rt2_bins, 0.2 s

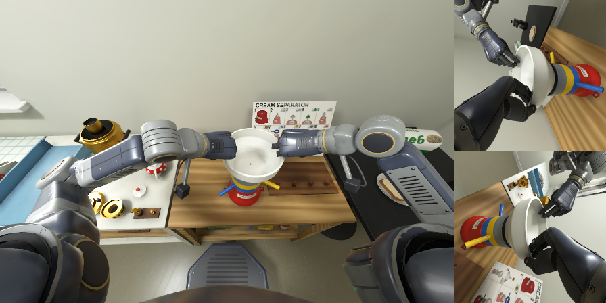R 415 -182 319, 57 1 -82, -3 100 0, 0, tips 14 39 124, 23 51 125, 3 52 126, -10 43 56, -22 42 51. L 410 14 317, 58 2 -82, -3 100 0, 0, tips 15 -41 124, 24 -54 125, 6 -54 125, -10 -43 56, -22 -42 51. Base. Head 0 52. Camera 108 -1 712, 61 0 -79, 0 -100 0

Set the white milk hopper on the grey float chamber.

0 130 128 124 128 128 128 255 128 127 129 128 127 128 128 127 128 128 128 128 128 128 128 129 129 125 128 128 128 255 128 128 128 128 128 128 128 128 128 128 128 128 128 128 128 128 128 128 128 128
